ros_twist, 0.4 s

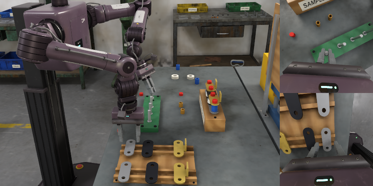R 455 -343 60, 0 1 -100, -98 -17 0, 51. L 446 63 73, 43 -17 -89, -36 -93 0, 11. Base. Camera 769 -1267 684, -25 87 -41, 96 26 -4

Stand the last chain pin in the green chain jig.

right_twist: {linear: {x: 0.000, y: 0.000, z: 0.000}, angular: {x: 0.00, y: 0.00, z: 0.00}}
right_gripper: {position: 0.051}
left_twist: {linear: {x: 0.004, y: -0.001, z: -0.018}, angular: {x: 0.00, y: 0.00, z: 0.00}}
left_gripper: {position: 0.000}
cmd_vel: {linear: {x: 0.000, y: 0.000}, angular: {z: 0.000}}
